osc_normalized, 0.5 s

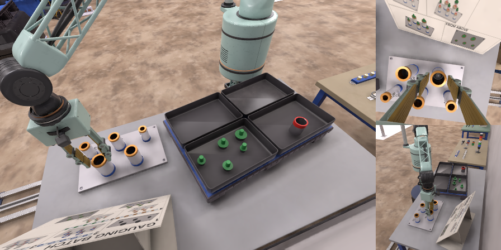R -899 -496 121, 0 0 -100, -100 0 0, 64. Base. Camera -647 -920 666, 16 62 -77, 94 -32 -7

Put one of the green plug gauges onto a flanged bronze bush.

[0.000, 0.000, 0.069, 0.000, 0.000, 0.000, 0.67, 0.000, 0.000, 0.000]
